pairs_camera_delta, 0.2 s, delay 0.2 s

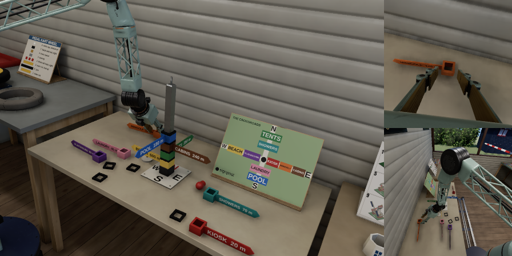R -200 13 1712, 20 45 87, 91 25 -33, 66. Camera 839, 8 -89 -44

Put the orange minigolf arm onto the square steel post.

position x=+1 y=+16 z=+16 rotation rx=+0.0 ry=+0.6 rz=-0.2
